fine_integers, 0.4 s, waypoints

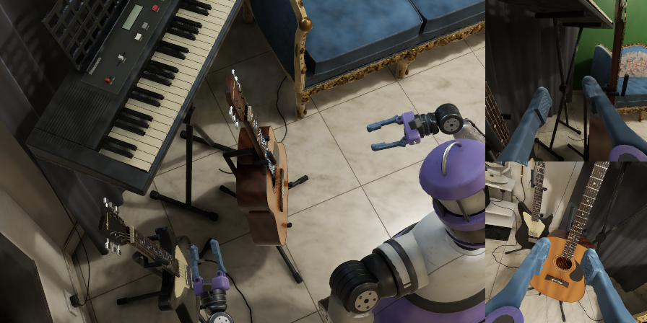R 445 -33 817, 27 92 -27, 96 -26 9, 44. L 338 539 800, 98 -20 8, -21 -92 34, 44. Camera -197 594 2368, 42 -14 -90, -39 -92 -4
44527,-3346,81692,-16071,-13188,-12974,4375,33777,53862,79965,18960,1438,19736,4406

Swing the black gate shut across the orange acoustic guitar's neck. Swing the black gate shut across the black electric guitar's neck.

47090,2670,79304,-16004,-13005,-13255,4375,35700,56360,75902,18981,6968,22369,4406
